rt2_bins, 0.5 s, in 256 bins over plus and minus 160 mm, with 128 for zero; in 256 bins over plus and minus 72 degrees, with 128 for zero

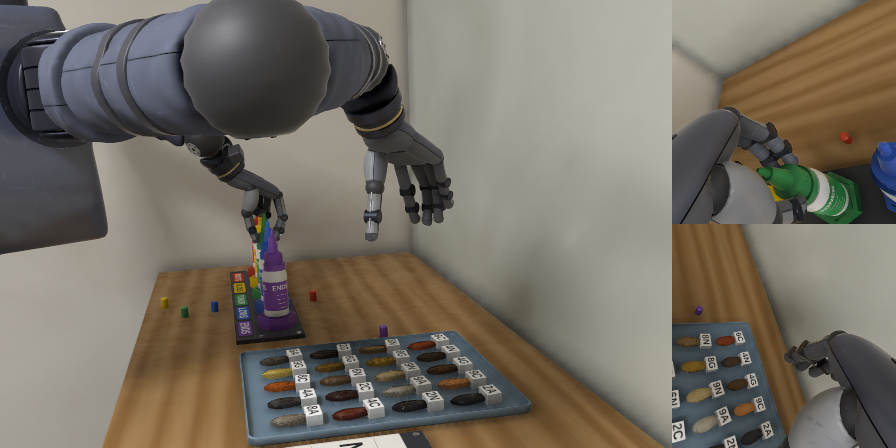R 406 -314 237, 0 0 -100, 95 30 0, 96, tips 15 -12 123, 21 106 124, 4 106 125, -13 107 122, -28 104 102. L 534 207 135, -1 1 -100, -99 12 1, 23, tips 15 -28 125, 24 -67 125, 6 -64 125, -10 -40 58, -21 -40 53. Base. Camera -173 -949 395, 60 78 -18, 79 -61 -5

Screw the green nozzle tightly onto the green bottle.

0 128 128 128 128 128 128 0 128 128 128 128 128 128 128 128 128 128 128 128 128 128 128 127 128 127 128 128 69 234 128 128 128 128 128 128 128 128 128 127 126 126 128 127 127 128 128 128
